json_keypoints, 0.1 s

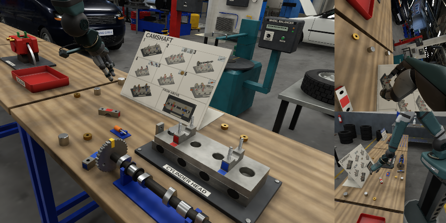R 564 -117 985, 15 -43 -89, 94 33 0, 22, tips 15 21 124, 15 73 126, 7 43 74. Base. Camera -202 -536 1279, 87 22 -45, 28 -96 7
{"arm": {"points": [546.9, -65.2, 1092.0, 544.4, -123.4, 985.0, 584.4, -109.6, 984.9], "thumb": [15.1, 20.7, 124.1], "index": [15.2, 73.1, 125.6], "middle": [6.5, 43.1, 73.7]}, "base": [0.0, 0.0, 0.000]}

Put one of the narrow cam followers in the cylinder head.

{"arm": {"points": [568.2, -18.6, 1081.1, 571.7, -76.1, 973.8, 610.4, -58.3, 974.0], "thumb": [14.9, 20.9, 124.1], "index": [15.2, 72.8, 125.6], "middle": [6.5, 43.1, 73.9]}, "base": [0.1, 0.0, 0.000]}
